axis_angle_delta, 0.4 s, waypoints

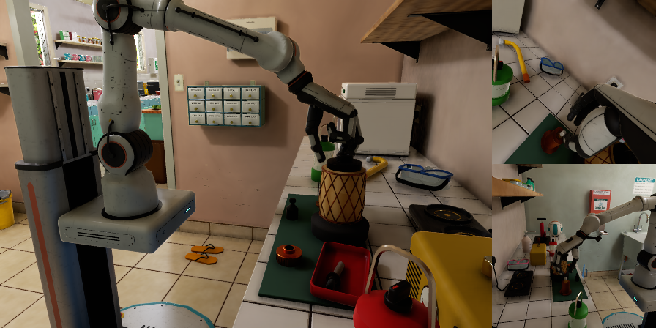R 623 73 148, 4 0 -100, 98 17 4, 28, tips 21 42 176, 34 91 178, 9 91 178, -14 57 94, -30 56 84. Base. Camera 600 -743 342, -24 93 -27, 97 24 -1

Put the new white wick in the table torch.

position: -0.5 0.1 -3.2; gripper: 2.4; thumb: 0.0 0.3 -0.1; index: 0.0 -0.3 0.0; middle: 0.0 -0.3 0.0; ring: 0.0 0.0 -0.1; little: 0.0 0.0 0.0
base: 0.0 0.0 0.0
